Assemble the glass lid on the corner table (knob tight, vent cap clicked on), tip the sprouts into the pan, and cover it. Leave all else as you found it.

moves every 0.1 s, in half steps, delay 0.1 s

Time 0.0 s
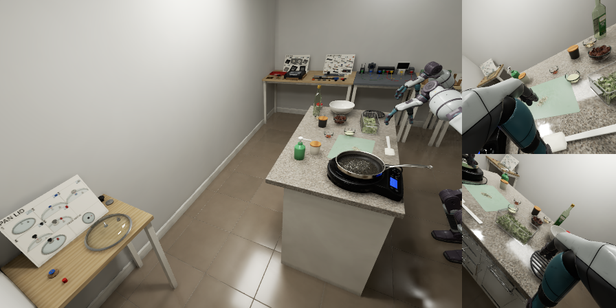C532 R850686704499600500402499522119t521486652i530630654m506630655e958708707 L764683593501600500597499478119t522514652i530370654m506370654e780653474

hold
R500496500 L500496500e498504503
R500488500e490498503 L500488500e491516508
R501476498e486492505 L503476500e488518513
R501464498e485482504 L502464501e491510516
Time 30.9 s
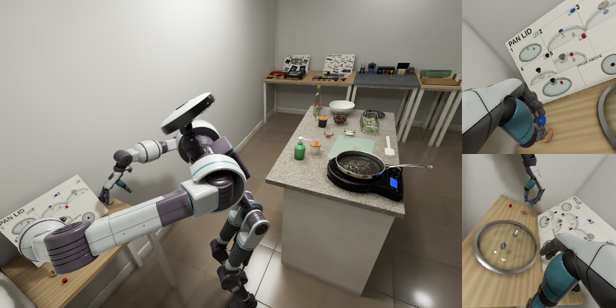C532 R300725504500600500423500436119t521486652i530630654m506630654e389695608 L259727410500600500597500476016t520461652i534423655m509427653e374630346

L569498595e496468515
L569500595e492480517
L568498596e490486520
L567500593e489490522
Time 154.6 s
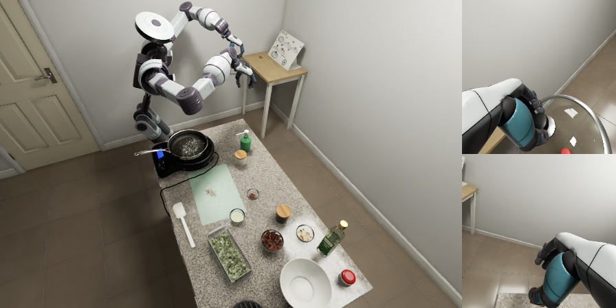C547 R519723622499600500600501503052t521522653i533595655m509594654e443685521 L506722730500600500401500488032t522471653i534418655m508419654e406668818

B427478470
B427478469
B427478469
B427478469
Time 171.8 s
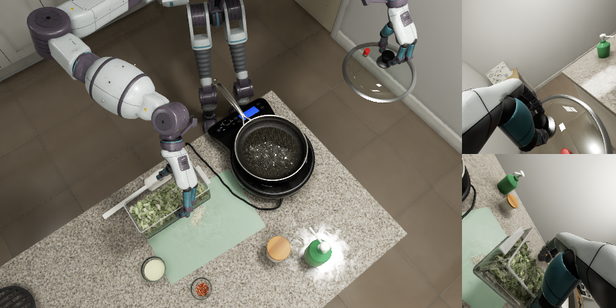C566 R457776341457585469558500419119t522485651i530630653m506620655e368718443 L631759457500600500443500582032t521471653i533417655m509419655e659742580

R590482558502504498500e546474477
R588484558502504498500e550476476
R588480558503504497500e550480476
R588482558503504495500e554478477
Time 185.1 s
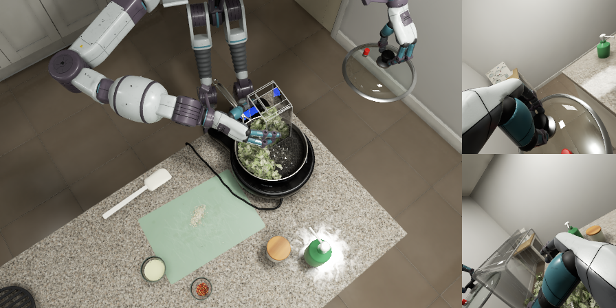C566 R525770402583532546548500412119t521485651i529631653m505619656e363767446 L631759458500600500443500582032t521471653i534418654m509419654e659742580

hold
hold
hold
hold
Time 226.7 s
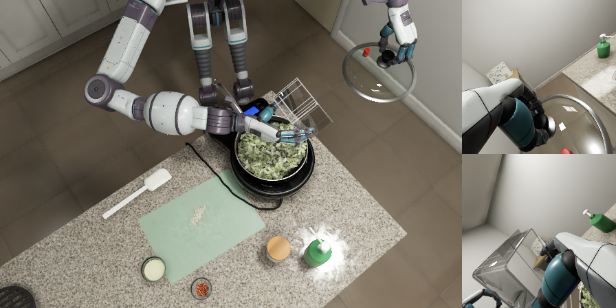C566 R551766403587495548548500412119t521485651i529629653m505619656e386793441 L631759457500600500443500582032t521471653i533417654m509419655e659742580

Re503510505
hold
hold
hold
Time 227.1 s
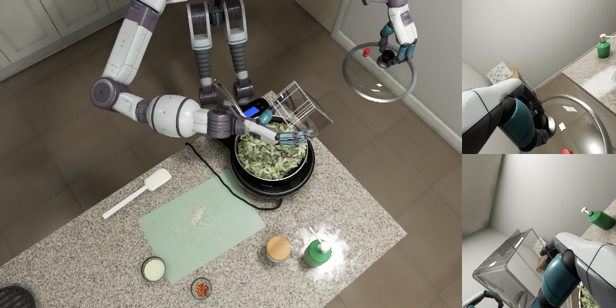C566 R551767402587492548548500412119t521485651i529629653m505619656e388798443 L631759458500600500443500582032t521471653i533417654m509419655e659742580

hold
hold
hold
hold
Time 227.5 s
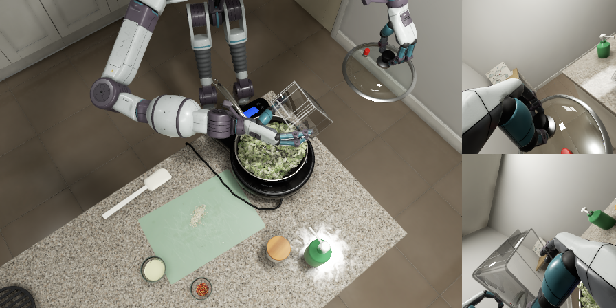C566 R551767402587492548548500412119t521485651i529629653m505619656e388798443 L631759457500600500443500582032t521471653i533417654m509419655e659742580

hold
hold
hold
hold
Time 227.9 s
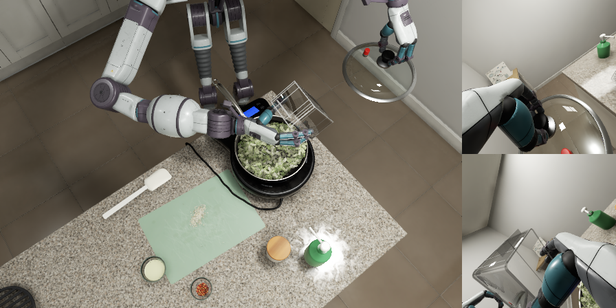C566 R551767402587492548548500412119t521485651i529629653m505619656e388798443 L631759457500600500443500582032t521471653i533417654m509419655e659742580

hold
hold
hold
hold
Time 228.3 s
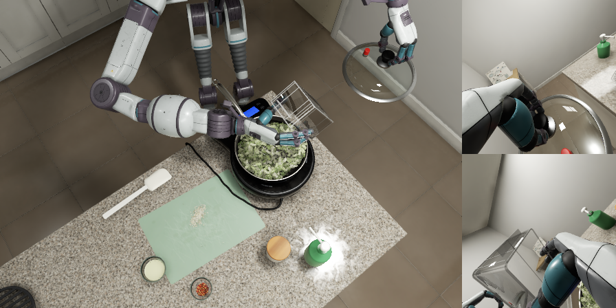C566 R551767402587492548548500412119t521485651i529629653m505619656e388798443 L631759457500600500443500582032t521471653i533417654m509419655e659742580

hold
hold
hold
hold
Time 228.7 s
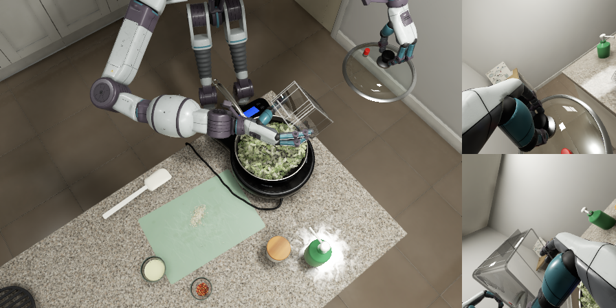C566 R551767402587492548548500412119t521485651i529629653m505619656e388798443 L631759457500600500443500582032t521471653i533417654m509419655e659742580

hold
hold
hold
hold
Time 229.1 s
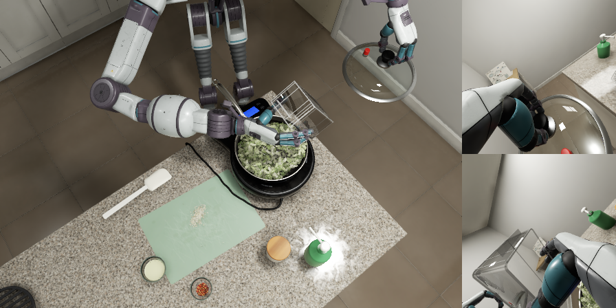C566 R551767402587492548548500412119t521485651i529629653m505619656e388798443 L631759457500600500443500582032t521471653i533417654m509419655e659742580

hold
hold
hold
hold
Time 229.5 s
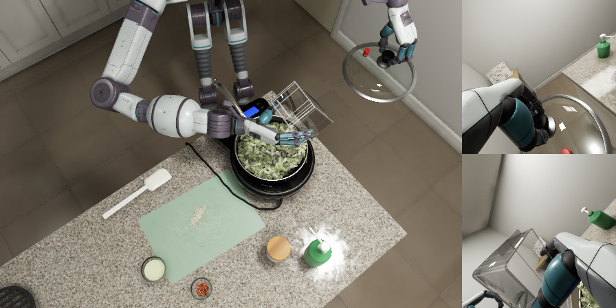C566 R551767402587492548548500412119t521485651i529629653m505619656e388798443 L631759457500600500443500582032t521471653i533417654m509419655e659742580

hold
hold
hold
hold
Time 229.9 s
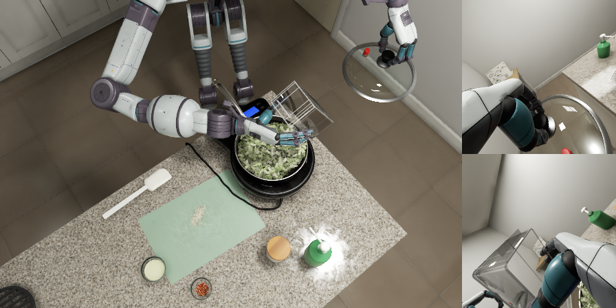C566 R551767402587492548548500412119t521485651i529629653m505619656e388798443 L631759457500600500443500582032t521471653i533417654m509419655e659742580

hold
hold
Lt502470491i498518494m499514494
hold
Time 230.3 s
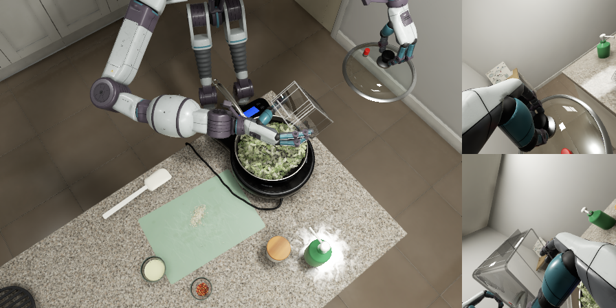C566 R551767402587492548548500412119t521485651i529629653m505619656e388798443 L631759457500600500443500582032t521471653i533417654m509419655e659742580

hold
hold
hold
hold
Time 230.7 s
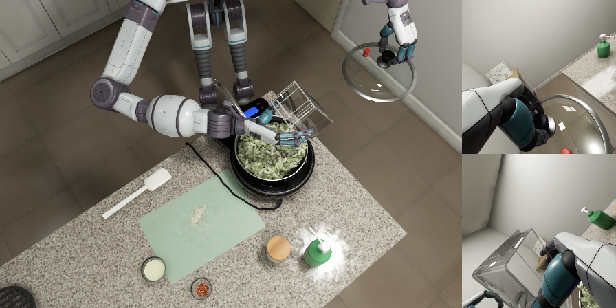C566 R551767402587492548548500412119t521485651i529629653m505619656e388798443 L631759457500600500443500582032t521471653i534418654m508419654e659742580

hold
hold
hold
hold
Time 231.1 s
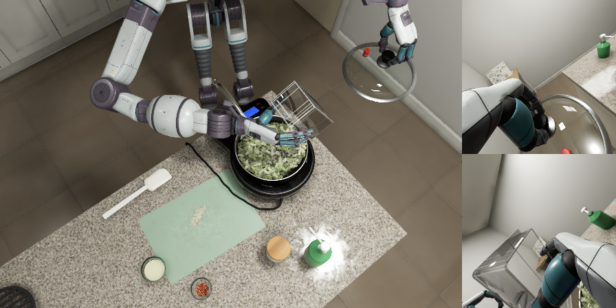C566 R551767402587492548548500412119t521485651i529629653m505619656e388798443 L631759457500600500443500582032t521471653i534418654m508419654e659742580

hold
R495508497500500498500
R490516492503500497500
R487522487503500497500
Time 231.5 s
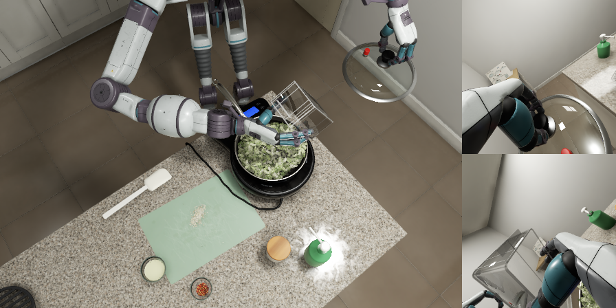C566 R551767402587492548548500412119t521485651i529629653m505619656e388799443 L631759458500600500443500582032t521471653i534418654m508419654e659742580

R485516486501500496500
R484516488501500496500
R484516490503502497500t502528505i498476505
R484510490503500497500
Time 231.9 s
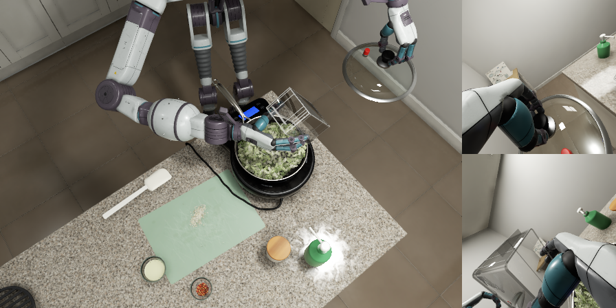C566 R548772399587489548548500412119t521485651i529629653m505619656e389808448 L631759457500600500443500582032t521471653i534418654m508419654e659742580

R482508490501500496500
R482508490501500496500
R480506489
R480502489503500497500
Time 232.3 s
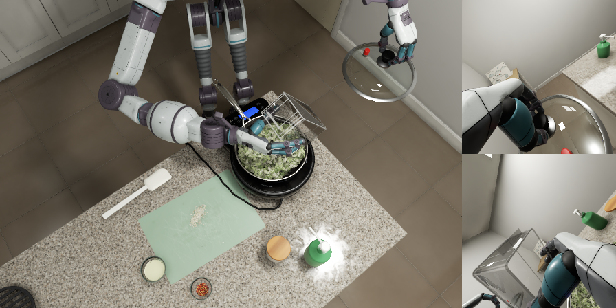C566 R544774397587487548548500412119t522485651i528629653m505619656e390813452 L631759458500600500443500582032t521471653i534418654m508419654e659742580

R478502489
R478500489
R476500489500500498500t500528505
R474500488501500496500
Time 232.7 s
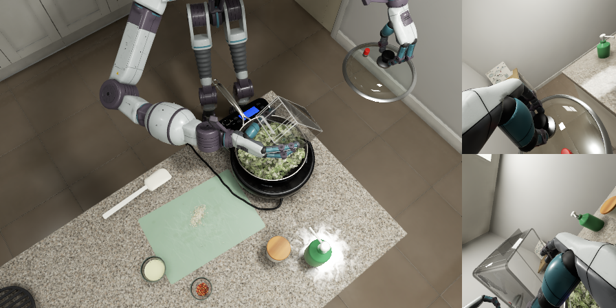C566 R540774395587485547548500412119t522485651i528630653m505619656e389815454 L631759458500600500443500582032t521471653i534418654m508419654e659742580

R474504490503500495500
R472502490503500495500
R470502487503500495500e497514516
R468504487503500495500e496514518
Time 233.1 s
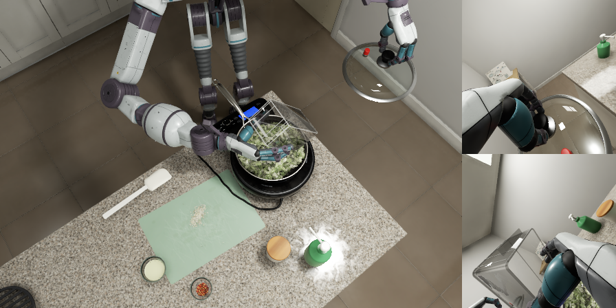C566 R535775392586482547548500412119t522485651i528630653m505619656e389819458 L631759457500600500443500582032t521471653i534418654m508419654e659742580

R468502487503500495500t499528505i500475506e498516518
R468504489503500495500e500520518
R468502489504500493500e500518518
R468504487e499516516
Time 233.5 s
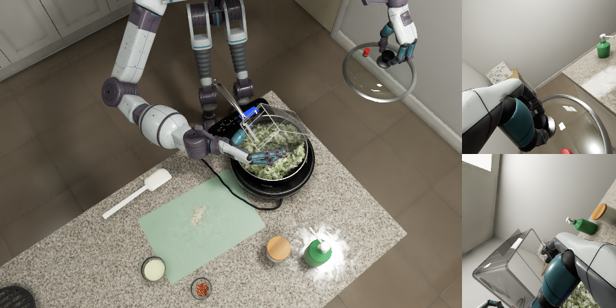C566 R529775390586478547548500412119t521484651i528634652m505619656e388822461 L631759458500600500443500582032t521471653i534418654m508419654e659742580

R468502487501500494500e499512514
R468504485503500495500e499512514
R468502485503500495500e499510512
R468502485t500528505i500469507m501484499e500508510
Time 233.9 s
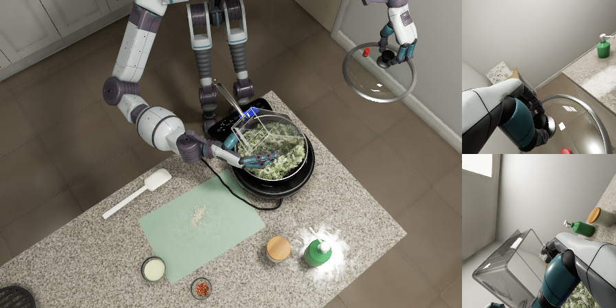C566 R522776387585473546547500412119t521484651i529634652m505619656e388825465 L631759457500600500443500582032t521471653i534418654m508419654e659742580

R470502487501500496500e498506510
R472498488501498496500e498504508
R472500488503498497500e497504505
R472498486503500497500e495502503
